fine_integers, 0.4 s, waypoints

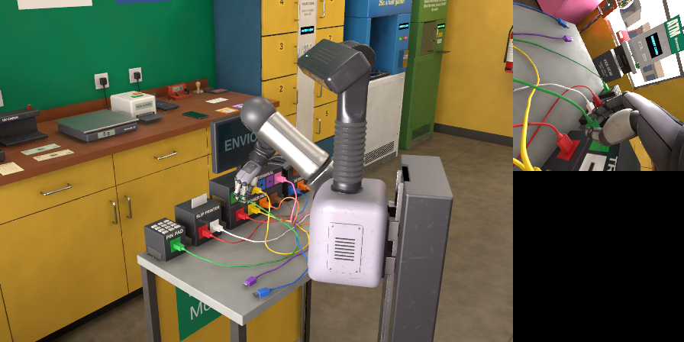R 375 -375 968, 20 -8 -98, 44 90 2, 10, tips 11 26 105, 20 46 105, 5 51 105, -8 37 47. Base. Camera 20 1026 1617, 20 -91 -36, -98 -22 -1
37533,-37464,96789,6714,28460,-432,1029,1107,2579,10460,2017,4641,10534,454,5096,10494,-833,3659,4679,0,0,0

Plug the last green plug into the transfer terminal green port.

37238,-37094,96868,6817,28423,-485,0,1229,3884,10059,1874,4086,10299,455,4298,10094,-832,3668,4681,0,0,0
